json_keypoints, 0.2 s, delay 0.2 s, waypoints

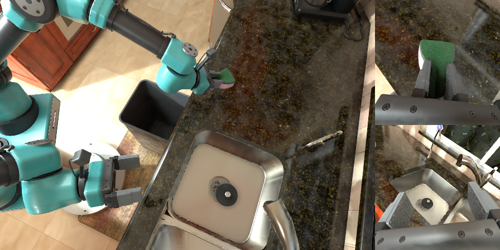R 575 -226 1129, 99 6 -14, 12 -84 53, 94. L 846 103 1008, 83 20 -52, 21 -98 -3, 24. Camera 680 -308 1634, 6 37 -93, 99 -12 2
{"right": {"points": [456.6, -232.6, 1146.1, 568.0, -178.2, 1098.6, 582.2, -273.5, 1159.5]}, "left": {"points": [745.7, 79.8, 1069.9, 850.2, 81.8, 1007.0, 840.8, 124.7, 1008.2]}}

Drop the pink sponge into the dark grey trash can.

{"right": {"points": [456.5, -232.4, 1146.2, 568.0, -178.2, 1098.7, 582.1, -273.6, 1159.6]}, "left": {"points": [623.5, 143.3, 1060.5, 726.9, 149.6, 996.9, 718.1, 187.6, 998.2]}}
